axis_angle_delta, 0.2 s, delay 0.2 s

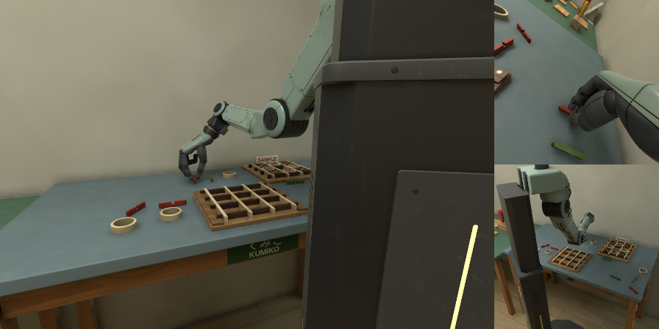R 456 515 30, 0 0 -100, -35 94 0, 4, tips 19 43 149, 31 65 150, 8 67 149, -13 48 73. Base. Camera -403 154 278, 96 17 -22, 18 -98 0

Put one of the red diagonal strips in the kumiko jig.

position: -1.1 -2.8 3.8; rotation: -0.17 0.03 -0.99 3.9; gripper: 0.0; thumb: 0.1 0.5 -0.2; index: -0.1 -0.3 -0.1; middle: 0.0 -0.1 -0.1; ring: 0.0 0.1 -0.1
base: 0.0 0.0 0.0
